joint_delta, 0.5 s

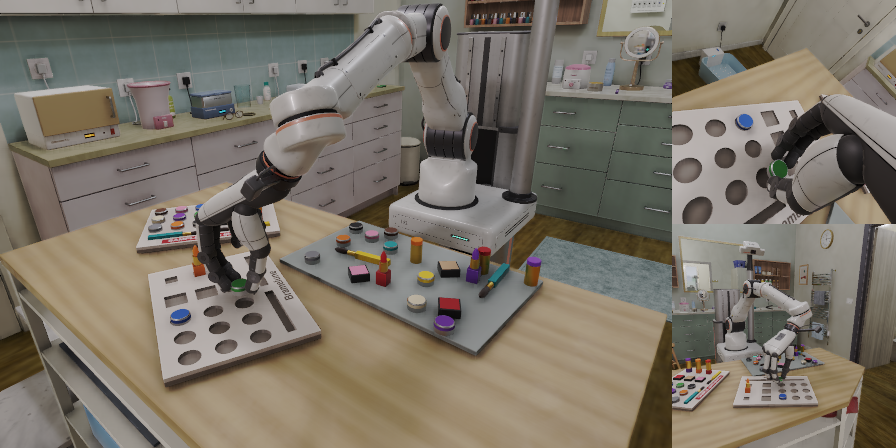R joints -11 40 69 -64 88 72, 758 -3 56, -2 0 -100, 25 -97 0, 22, tips 22 46 176, 34 89 178, 9 89 177, -14 61 80, -31 60 72. Torso joints 423. Base. Camera 1120 524 421, -69 -60 -40, -65 76 -3

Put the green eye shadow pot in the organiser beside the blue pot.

R515607334482560452485t501510497i499495499m500496498r500500500l501500500 B500500500
